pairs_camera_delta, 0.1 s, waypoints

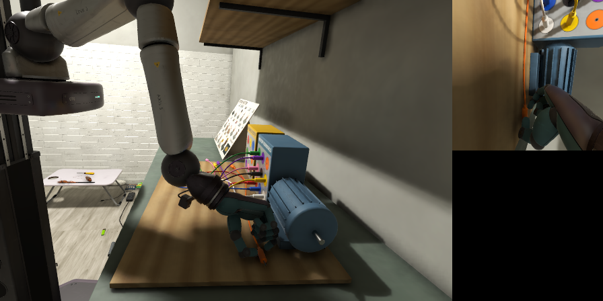R 73 204 461, 36 83 -42, 84 -10 53, 9, tips 18 30 107, 18 64 108, 6 43 74, -10 40 66, -21 39 59. Base. Camera 1154, 6 -96 -26

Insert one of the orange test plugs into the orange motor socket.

position x=+0 y=+7 z=+2 rotation rx=-0.5 ry=+0.4 rz=+0.2 grip=+1 index index_x=+1 index_y=+0 index_z=+0 middle middle_x=+0 middle_y=+0 middle_z=-2 ring ring_x=+0 ring_y=+0 ring_z=+0 little little_x=+0 little_y=+0 little_z=+0 | base forward=+0 left=+1 turn_left=+0.0
